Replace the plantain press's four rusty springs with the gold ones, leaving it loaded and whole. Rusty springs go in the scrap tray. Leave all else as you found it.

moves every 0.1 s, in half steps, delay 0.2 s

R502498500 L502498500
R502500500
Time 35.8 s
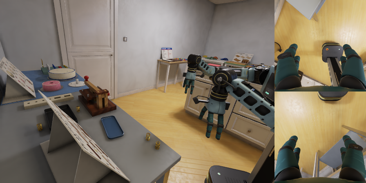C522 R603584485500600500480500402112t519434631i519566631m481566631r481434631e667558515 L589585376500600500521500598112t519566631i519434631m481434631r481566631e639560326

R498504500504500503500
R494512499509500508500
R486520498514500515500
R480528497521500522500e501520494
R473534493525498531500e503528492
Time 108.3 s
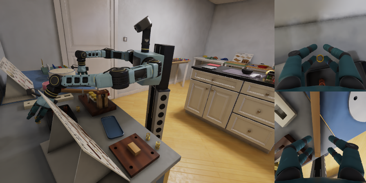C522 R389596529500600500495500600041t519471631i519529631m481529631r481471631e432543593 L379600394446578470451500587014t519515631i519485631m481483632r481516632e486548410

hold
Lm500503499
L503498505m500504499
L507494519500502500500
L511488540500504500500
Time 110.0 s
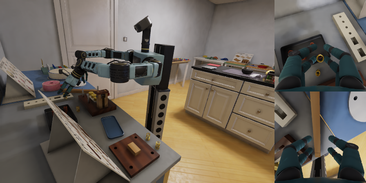C522 R389596529500600500495500600041t519471631i519529631m481529631r481471631e432543593 L393587449441578481470501595015t519516631i519485631m481484631r481516631e485540411

L537466638502516498500
L536470636500514498500e458476558
L534480623500514498500m500506498
L528494606500512500500r500494498
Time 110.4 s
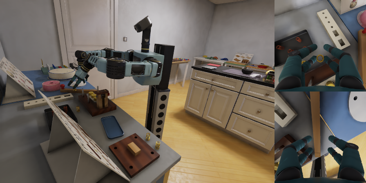C522 R389596529500600500495500600041t519471631i519529631m481529631r481471631e432543593 L397582468440578486477500597015t519516631i519485631m481484631r481516631e480538416

L522514573
L514528539
L507526515
L504516503
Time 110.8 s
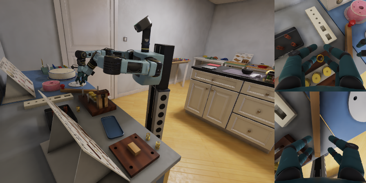C522 R389596529500600500495500600041t519471631i519529631m481529631r481471631e432543593 L401582485439579489483500599015t519516631i519485631m481484631r481516631e475535424

hold
hold
hold
hold
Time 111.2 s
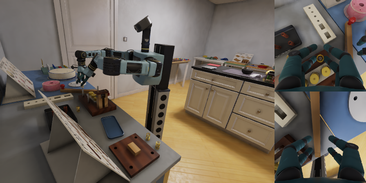C522 R389596529500600500495500600041t519471631i519529631m481529631r481471631e432543593 L402585486439579490484500599015t519516631i519485631m481484631r481516631e474537426

hold
hold
Lr500493498
Lm500507497
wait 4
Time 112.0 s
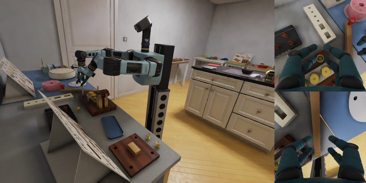C522 R389596529500600500495500600041t519471631i519529631m481529631r481471631e432543593 L402585486439579490484500599015t519516631i519485631m481485631r481516631e474537425

L502500498
hold
Lm500507498
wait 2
L502500498
L504506499
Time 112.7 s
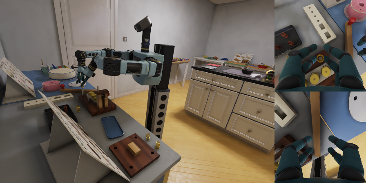C522 R389596529500600500495500600041t519471631i519529631m481529631r481471631e432543593 L402585486439579490484500599015t519516631i519485631m481484631r481516631e474537425

L504518499r500492497
L504532499
L502552498
L502568498
L502578498
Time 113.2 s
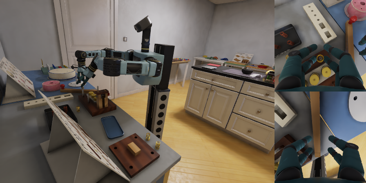C522 R389596529500600500495500600041t519471631i519529631m481529631r481471631e432543593 L402587486439579490484500599015t519516631i519485631m481484631r481515631e474538425

L502576500
L504560499
L504538499
L502518498m500508498
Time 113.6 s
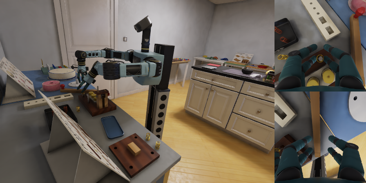C522 R389596529500600500495500600041t519471631i519529631m481529631r481471631e432543593 L402599486439579490483500599015t519516631i519485631m481484631r481515631e473544426

hold
Lr500493498
hold
hold
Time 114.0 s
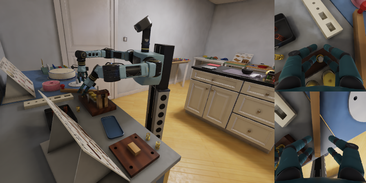C522 R389596529500600500495500600041t519471631i519529631m481529631r481471631e432543593 L402604486439579490484500599015t519516631i519485631m481484631r481515631e473546426

Rt500502500i500497500m500497500r500503500 Lt500511500i500488500m500495498r500505498
Lm500493498r500508498
Lt500509500m500491498r500509499
Ri500499500m500499500r500501500 Lm500492500r500508500
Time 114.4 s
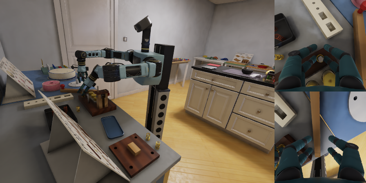C522 R389596529500600500495500600040t519472631i519528631m481529631r481471631e432543593 L402604486439579490484500599019t519518631i519483631m481484631r481516631e473546426

Ri500501500m500501500 Lm500494501r500505501
Ri500501500m500501500
L502490498r500502501
L502474498
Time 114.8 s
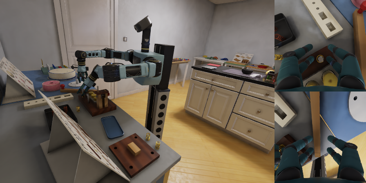C522 R389596529500600500495500600037t519473631i519527631m481527631r481473631e432543593 L402604486439579490484500599038t519527631i519473631m481474630r481526630e473546426

R502498490500498502500 L504448499
R501500472499494508500 L504418499
R498502441497486516500 L512404488500502500500
R496506406494478523500 L524406466500504498500
